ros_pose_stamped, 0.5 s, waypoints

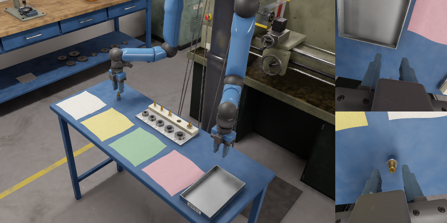R 414 -358 74, 0 0 -100, 0 -100 0, 40. L 506 408 131, 0 0 -100, 0 -100 0, 36. Base. Camera 1488 921 1141, -62 -52 -59, -66 75 3
right_pose: {position: {x: 0.4136, y: -0.3584, z: 0.0739}, orientation: {x: 1.000, y: 0.001, z: 0.000, w: 0.001}}
right_gripper: {position: 0.0402}
left_pose: {position: {x: 0.5059, y: 0.4083, z: 0.1315}, orientation: {x: -1.000, y: 0.000, z: -0.002, w: 0.002}}
left_gripper: {position: 0.0356}
base: {forward: 0.0000, left: 0.0000, turn_left: 0.000}

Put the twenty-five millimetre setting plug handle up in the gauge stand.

right_pose: {position: {x: 0.4135, y: -0.3595, z: 0.0404}, orientation: {x: 1.000, y: 0.001, z: 0.000, w: 0.002}}
left_pose: {position: {x: 0.5060, y: 0.4083, z: 0.1314}, orientation: {x: -1.000, y: 0.000, z: -0.002, w: 0.001}}
base: {forward: 0.0001, left: 0.0000, turn_left: 0.000}
